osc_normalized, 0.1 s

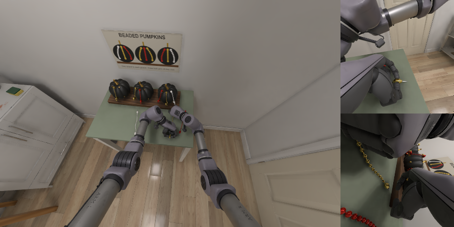R 675 -43 848, 67 -12 -74, 33 93 14, 11, tips 15 28 108, 23 65 110, 5 43 74, -11 40 66, -27 38 59. L 479 2 823, -46 5 -89, -5 99 9, 0, tips 15 -35 107, 22 -55 108, 5 -44 68, -11 -40 60, -27 -37 55. Base. Head 0 60. Camera 227 0 1591, 50 0 -87, 0 -100 0

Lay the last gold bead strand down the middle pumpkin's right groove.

[0.003, -0.019, 0.012, 0.000, 0.000, 0.000, 0.77, 0.000, 0.000, 0.000, 0.000, 0.000, 0.000, 0.000, 0.000, 0.000, 0.000, 0.000, 0.000, 0.000, 0.000, 0.000, 0.033, 0.021, 0.042, -0.041, -0.062, -0.023, 1.00, -0.002, 0.031, 0.013, 0.006, -0.025, 0.012, 0.000, 0.000, 0.000, 0.000, 0.000, 0.000, 0.000, 0.000, 0.000, 0.000, 0.000, 0.000, 0.000, 0.000]
